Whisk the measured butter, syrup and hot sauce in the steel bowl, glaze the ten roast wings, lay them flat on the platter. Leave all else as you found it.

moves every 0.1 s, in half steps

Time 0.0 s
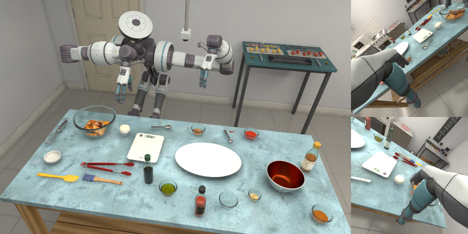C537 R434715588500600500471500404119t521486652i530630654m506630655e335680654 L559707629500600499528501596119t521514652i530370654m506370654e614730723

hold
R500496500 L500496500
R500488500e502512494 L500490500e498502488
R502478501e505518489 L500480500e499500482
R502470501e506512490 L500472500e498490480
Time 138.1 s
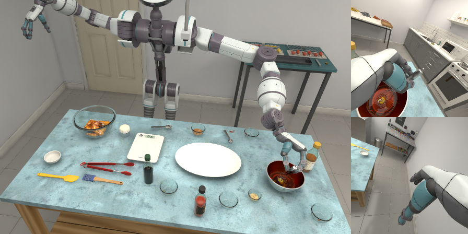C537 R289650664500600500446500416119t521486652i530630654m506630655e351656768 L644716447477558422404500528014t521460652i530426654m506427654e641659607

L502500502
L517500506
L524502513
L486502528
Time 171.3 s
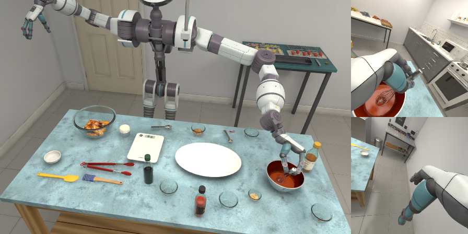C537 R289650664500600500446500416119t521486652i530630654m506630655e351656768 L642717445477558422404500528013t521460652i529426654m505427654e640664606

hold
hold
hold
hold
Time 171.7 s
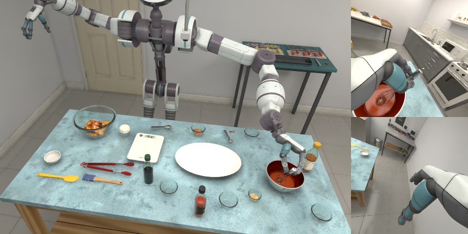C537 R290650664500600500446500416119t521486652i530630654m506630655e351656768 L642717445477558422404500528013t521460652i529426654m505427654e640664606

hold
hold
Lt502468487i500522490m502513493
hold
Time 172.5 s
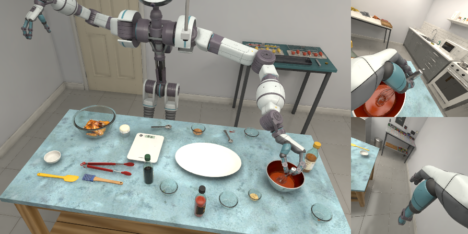C537 R290650664500600500446500416119t521486652i530630654m506630655e351656768 L642717445477558422404500528014t521461652i529427654m507427653e640664606

L500472502
L501442504
L503416506
L499418508
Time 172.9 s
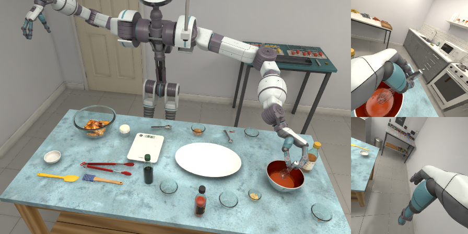C537 R290650664500600500446500416119t521486652i530630654m506630655e351656768 L642705446477558422404500528014t521461652i529427654m507427653e641660608

L491418509500504500500
L477426511502508500500
L450444521506514497500
L420462531509522495500t504467487i500521491m500513494
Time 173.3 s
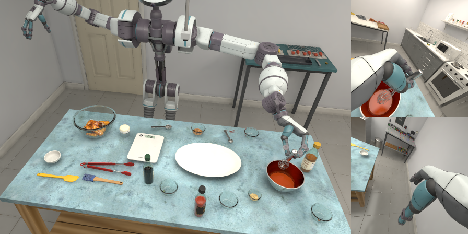C537 R290650664500600500446500416119t521486652i530630654m506630655e351656768 L635692449473560425406501534014t521461652i530427654m507427653e643654612

L400476538511528494500
L394482539511530494500
L390488540510532497500
L390490540511532494500
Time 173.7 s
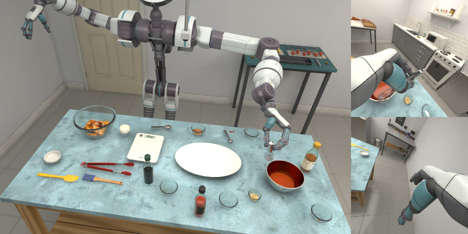C537 R289650664500600500446500416119t521486652i530630654m506630655e351656768 L613689457461566436415501552014t521461652i531427654m507426654e645648616

L390490540511532494500
L390488538511532494500
L390488538509532495500
L390488538509532493500
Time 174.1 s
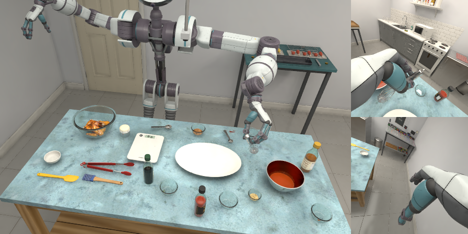C537 R290650664500600500446500416119t521486652i530630654m506630655e351656768 L591687466453572449428501569014t521461652i531427654m507426654e646647617

L388488540509532491500
L388490540509532491500
L388490538509530493500
L390488536509530493500t505467487e490520473
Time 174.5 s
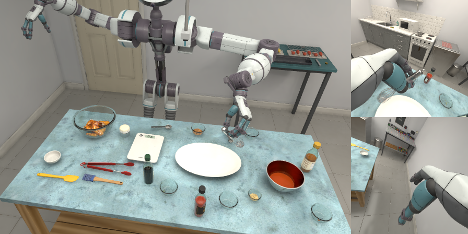C537 R290650664500600500446500416119t521486652i530630654m506630655e351656768 L569685474449578464444501583014t521461652i531427654m507426654e645649614

L388488538507530491500e487518467
L388486538507532489500
L388490540507532489500
L388488538505532489500
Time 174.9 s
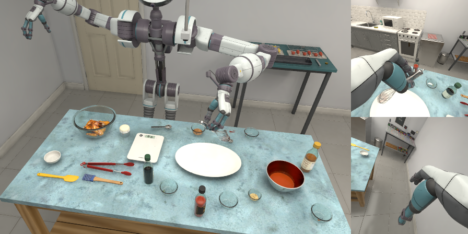C537 R289650664500600500446500416119t521486652i530630654m506630655e351656768 L546683482449583478462501593014t522461652i531427654m507426654e641654606

L388488538505530489500
L386488538505530489500
L388490538503530490500
L388492538503530490500
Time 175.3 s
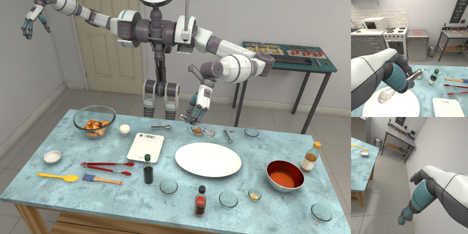C537 R290650664500600500446500416119t521486652i530630654m506630655e351656768 L524682491453588490482501598014t522461652i531427654m507426654e634662594

L388492540501530490500e450528432
L386492540500530488500e446524431
L386494540498530488500t506467487i498521491e442524429
L386496540496530488500e435526428
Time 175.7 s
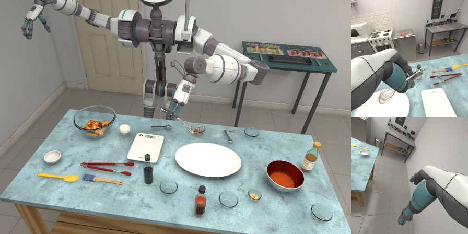C537 R290650664500600500446500416119t521486652i530630654m506630655e351656768 L501680499459591499503502600014t522461653i531427654m507427654e623667580

L386500540496530488500e431524429
L386496540497530490500e426520432
L386496540495530491500e422516432
L395502541495528491500e423514438
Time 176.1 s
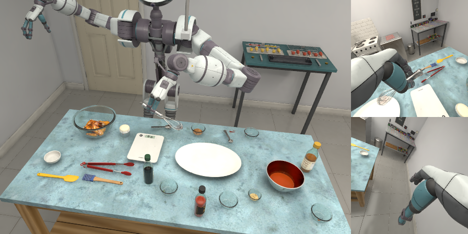C537 R290650664500600500446500416119t521486652i530630654m506630655e351656768 L479680507467594503524505597014t522461653i530427654m507427654e609672566

L431500526497518492500
L473496510
hold
L506500501500500502500
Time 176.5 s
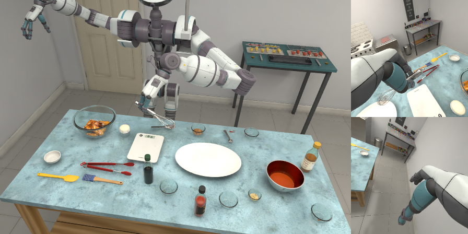C537 R289650664500600500446500416119t521486652i530630654m506630655e351656768 L473680510470595505529505596014t522461653i530427654m507427654e602673561

hold
L477500507500506498500
L433500524497518492500
L396500537494526489500
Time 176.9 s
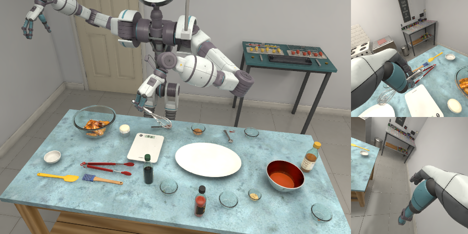C537 R290650664500600500446500416119t521486652i530630654m506630655e351656768 L465680513472596506537505593014t522461653i530427654m507427654e598673558

L381498541494530489500e401498439
L383496541494530489500e397492444
L387498544494530489500e396490448
L389500544494528489500e393490454
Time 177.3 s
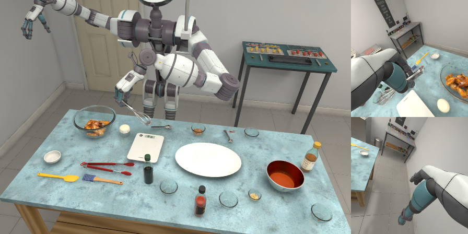C537 R289650664500600500446500416119t521486652i530630654m506630655e351656768 L442680521482598507555504583014t522461653i530427654m507427654e577672546

L389500544494530489500e389490459
L387500542493530491500e390488465
L387508542493530491500e391490471
L387516542493530491500e392492477
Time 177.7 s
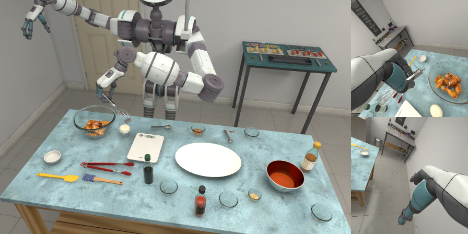C537 R289651664500600500446500416119t521486652i530630654m506630655e351656768 L419682530491599505572503570014t522461653i530427654m507427654e554670539

L389520542493530491500e393494485
L393532543491530493500e398500492
L395538543489532495500e405506497
L399548540489532495500e409512501
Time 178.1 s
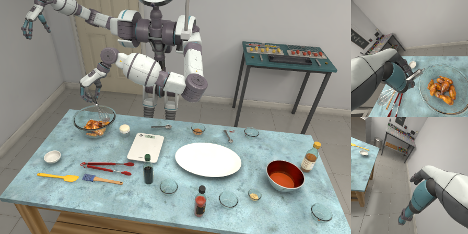C537 R289650664500600500446500416119t521486652i530630654m506630655e351656768 L398688538498600500585502552014t522461653i530427654m507427654e533669537

L401554540489530495500e414514506
L406562537488530498500e420518509
L410566537488530498500
L414574536488530500500
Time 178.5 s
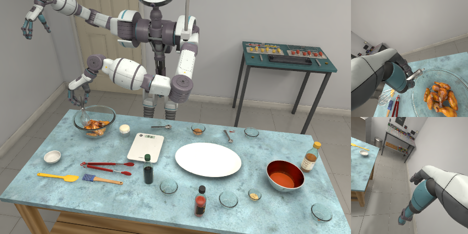C537 R289651664500600500446500416119t521486652i530630654m506630655e351656768 L379701545501600493594502533014t522461653i530427654m507427654e516672538

L414574536488530500500
L416576536488530500500
L416578534488530500500
L416576534488528500500e431520526
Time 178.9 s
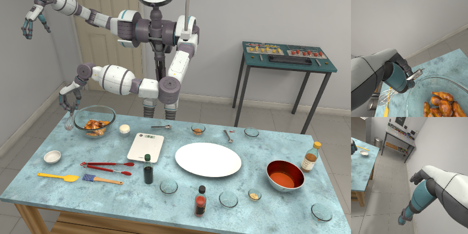C537 R289650664500600500446500416119t521486652i530630654m506630655e351656768 L361716552500599484599502512014t523461653i530427654m507427653e501678543

L416578536488528500500e430496522
L416578536488530500500e428480520
L418578534488530500500e425492529
L422576531488528500500e429520538
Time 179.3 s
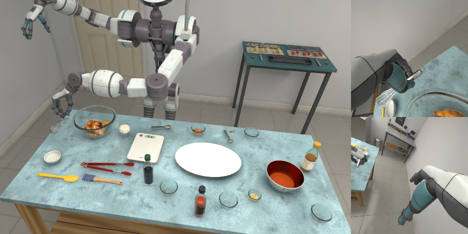C537 R289650664500600500446500416119t521486652i530630654m506630655e351656768 L344731559498597476600500492014t523461653i530427654m507427653e485676548

L429576528490524501500e436544545
L446574522492518501500
L469574512496512501500
L488568504
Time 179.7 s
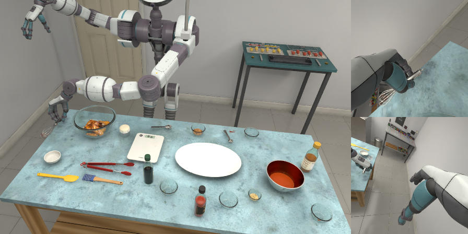C537 R289650664500600500446500416119t521486652i530630654m506630655e351656768 L334746562496596472598499480014t523461653i530427654m507427653e475684556

L500562500
L502550500t506466486i499520492
L500538500498500502500t505468488i499519493m499512495
L500524500i499519492m499512494
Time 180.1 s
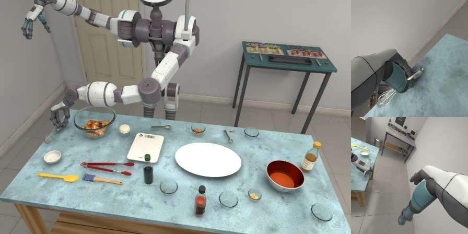C537 R290650664500600500446500416119t521486652i530630654m506630655e351656768 L334756562495596472598500480014t523461653i530426654m506428654e474690559

Lt505466486i499521491
hold
hold
hold
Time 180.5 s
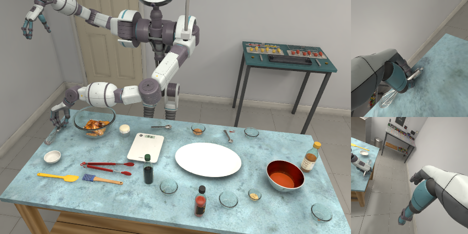C537 R290650664500600500446500416119t521486652i530630654m506630655e351656768 L334756562494596472598500480013t523461653i529426654m506428653e475690559

Lt502482494i500511496m501506497
Lt501500500i501500500m500501500
Lt500501500i500499500m500499500
hold
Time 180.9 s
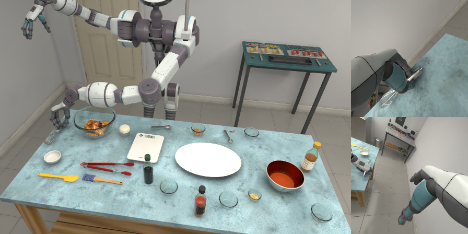C537 R290650664500600500446500416119t521486652i530630654m506630655e351656768 L334756562494596472598500480017t523464653i529425654m506427654e475690559

Lt500499500i500499500m500499500
Lt500500499i500498500m500498500
Lt500503499i500494500m500495500
Lt500507500i500488501m500489501
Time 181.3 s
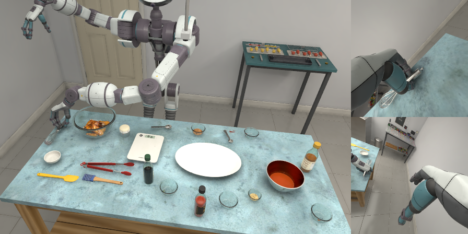C537 R290650664500600500446500416119t521486652i530630654m506630655e351656768 L334756562494596472598500480022t522465652i529423653m506423653e475690559

Lt499511500i501482501m500487501
Li501479501m500488501
Lt499505500i502482500
Lt500502501m500496500
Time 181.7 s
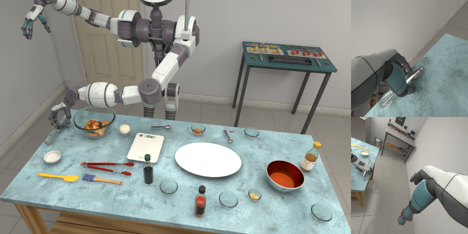C537 R290650664500600500446500416119t521486652i530630654m506630655e351656768 L335756562494596472598500480048t521475653i530403654m506410655e475690559

Li502493501
Li501497501
Li501499501
Li500501501
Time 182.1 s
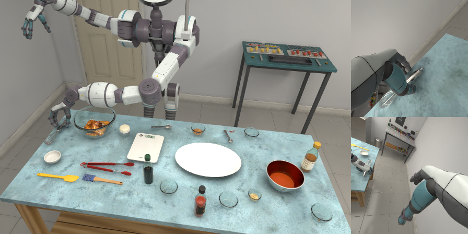C537 R290650664500600500446500416119t521486652i530630654m506630655e351656768 L334756562494596472598501480051t521476654i530401654m506409655e475690559

Li500503501
Li500504501
Li500504500
Li500505500
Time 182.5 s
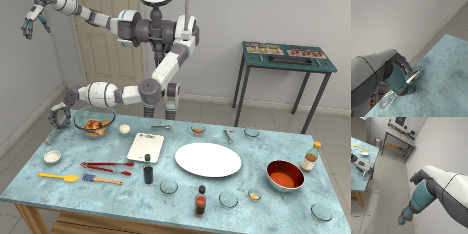C537 R290650664500600500446500416119t521486652i530630654m506630655e351656768 L334756562493596472598501480050t521476654i530403655m506409655e475691559

L502490498i500506500
L502464498i500506500
L501436496e499460482
L504422497502498498500e501454480
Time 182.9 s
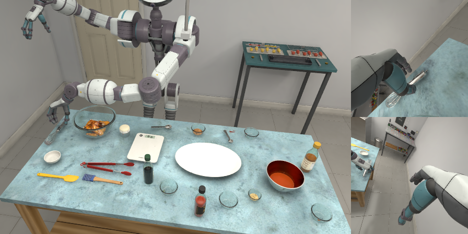C537 R289650664500600500446500416119t521486652i530630654m506630655e351656768 L334747562494596471598500480047t521476654i530409655m506409655e475687557

L514420500504494497500e509458479
L527416502506486499500e521464475
L545408502508478499500
L563404503512470498500e545460463
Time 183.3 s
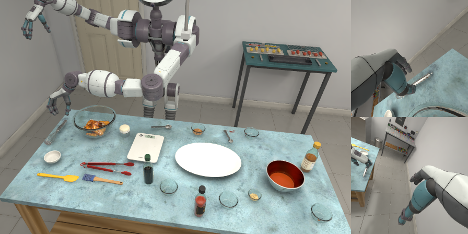C537 R289651664500600500446500416119t521486652i530630654m506630655e351656768 L341730563498597475600500491047t521476654i530409655m506409655e479679552

L585410500514464498500e562436453
L604426504514460500500e578444453
L618452506514460502500e593476459
L626480509516460502500e602512467
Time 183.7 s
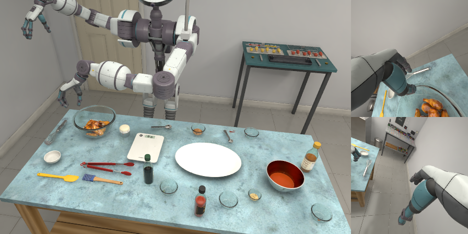C537 R289651664500600500446500416119t521486652i530630654m506630655e351656768 L362716564501599484598502518047t521476654i530409655m506409655e494671543

L632496506514462502500e608524475
L632500506514464502500e611524482
L630502508514464502500
L624500509514464500500e603542500
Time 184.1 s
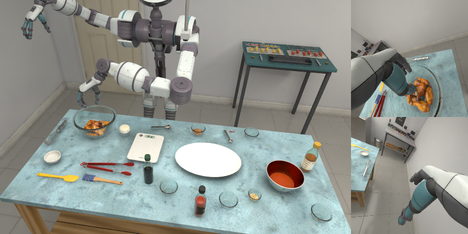C537 R290650664500600500446500416119t521486652i530630654m506630655e351656768 L388716566500600494590502543047t521476654i530409655m506409655e517676539

L610502509512470500500e588544506
L586502506508476501500
L555502502506484499500
L524502501
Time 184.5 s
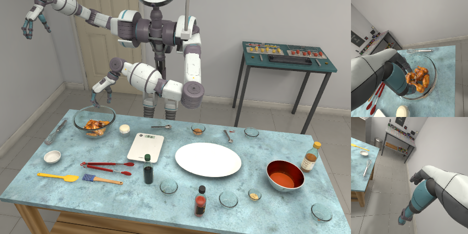C537 R290650664500600500446500416119t521486652i530630654m506630655e351656768 L404716567499600500583501556047t521476654i530409655m506409655e532683540

hold
L498504500
hold
hold
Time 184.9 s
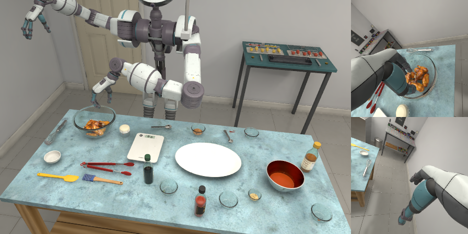C537 R289650664500600500446500416119t521486652i530630654m506630655e351656768 L404716567500600500583500556047t521476654i530409655m506409655e532683540

hold
L502498502
L505498503
hold
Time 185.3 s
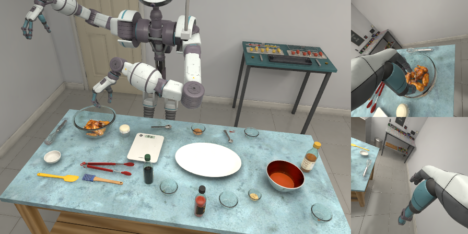C537 R289650664500600500446500416119t521486652i530630654m506630655e351656768 L404716568500600500583500556047t521476654i530409655m506409655e532682540

hold
hold
L487504478t500502500i500498500m500498500
L473510453
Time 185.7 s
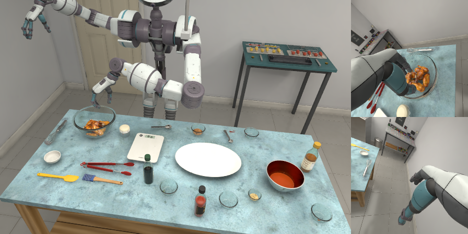C537 R290650664500600500446500416119t521486652i530630654m506630655e351656768 L403716565500600500583500556048t521477654i530408655m506408655e532683540

L460518429
L452522418e482494499
L450522414
L454518418
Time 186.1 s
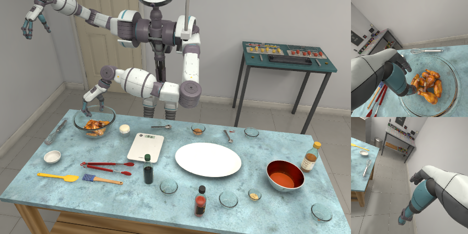C537 R289650664500600500446500416119t521486652i530630654m506630655e351656768 L394720549501600501583499556050t521478654i530407655m506407655e528682540

L463516435
L473512453
L484506474
hold
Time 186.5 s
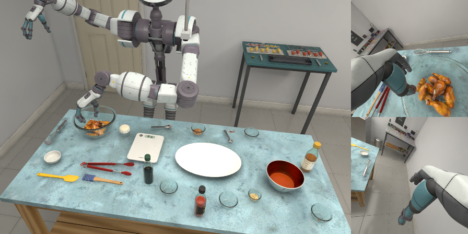C537 R289650664500600500446500416119t521486652i530630654m506630655e351656768 L389722540500600501583499556050t521478654i530407655m506407655e525682540

hold
hold
L499512522501484506500
L494522545503468510500t500504500i500496500m500496500e490536514
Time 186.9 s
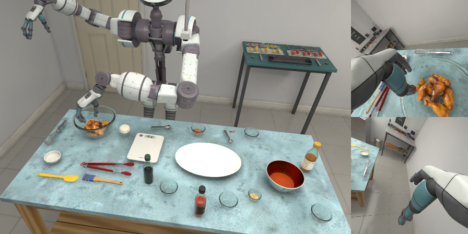C537 R290650664500600500446500416119t521486652i530630654m506630655e351656768 L389724543498600501579501561051t521478654i530407655m505407655e525683540

L491536568506456513500t500505500i500495500m500495500e477556523
L490536574506450515500e468566531
L490544576506448515500e463576538
L489546568506452513500
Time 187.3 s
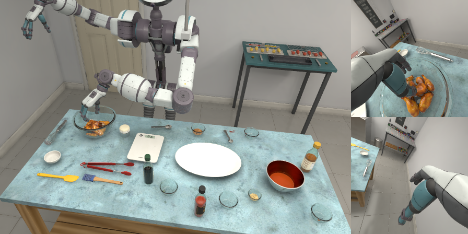C537 R289650664500600500446500416119t521486652i530630654m506630655e351656768 L386731557486599503554505584060t521482654i530402655m505402655e520696546

L488556546503468508500
L487566526501484504500
L489562510e495528519
L492550503e497518510
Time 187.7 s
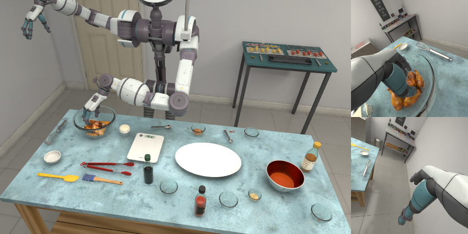C537 R289650664500600500446500416119t521486652i530630654m506630655e351656768 L384743562483599502544506590060t521482654i530402655m505402655e516707552

L494534501e499510506
L496526503
L498510498
hold
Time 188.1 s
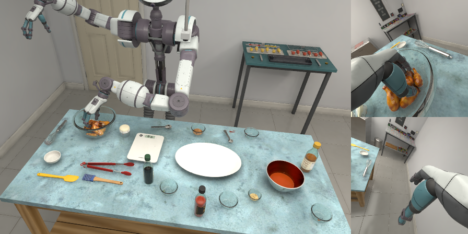C537 R289650664500600500446500416119t521486652i530630654m506630655e351656768 L383747562483599502544506589060t521482654i530402655m505402655e515708553

hold
hold
L498508500
L498514500502500500500
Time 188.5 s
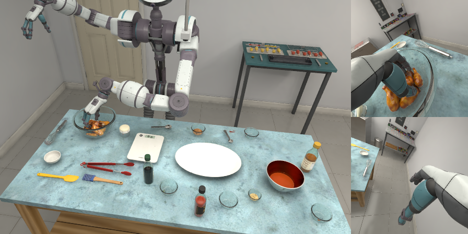C537 R290650664500600500446500416119t521486652i530630654m506630655e351656768 L383748562483599502544506589060t521482654i530402655m505402654e516708554

L506514497506496497500
L513510494510492497500
L512508496510494497500
Li500501499
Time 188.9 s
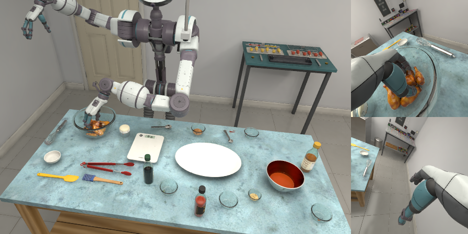C537 R290650664500600500446500416119t521486652i530630654m506630655e351656768 L385749561484599505541502591062t521482654i530399655m505402654e516709554

Li499503499
Li499504499
Li499505500m501499501
Lt500496500i499504500m500503500
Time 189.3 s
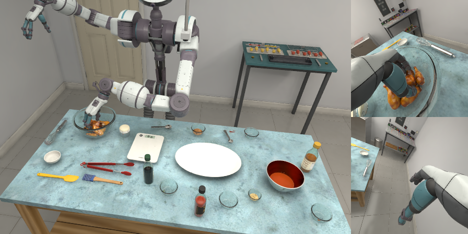C537 R290650664500600500446500416119t521486652i530630654m506630655e351656768 L385749561484599505541502591062t521483654i530399655m506402654e516709554

Lt500495500i500505500m500505500
Lt500495500
Lt500496500m500505500
Lt500496500i499505500m500505500
